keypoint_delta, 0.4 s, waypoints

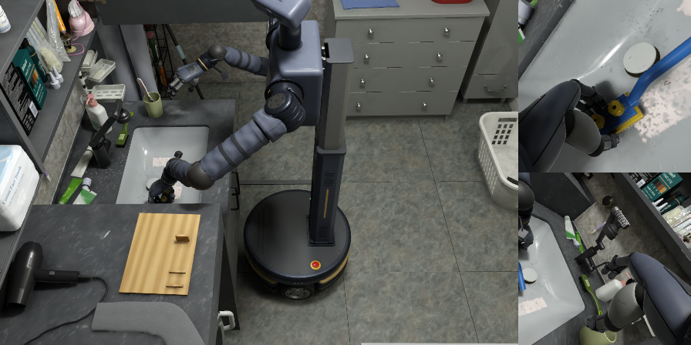R -363 1305 1519, -49 87 -8, -66 -43 -61, 72, tips 15 3 124, 24 90 125, 6 90 125, -10 40 66, -21 39 60. L -438 1601 1207, 13 99 -10, 99 -14 -8, 42, tips 16 -18 124, 21 -75 125, 3 -75 125, -13 -74 121, -28 -72 110. Base. Camera 2323, -3 77 64, 100 3 0

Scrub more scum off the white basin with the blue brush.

R499500500498499498504503503t500500500i500500500m500500500r500500500l500500500 L498504514488501506518498503t501464489i499519496m501508498r500505499l500500500 B500500500
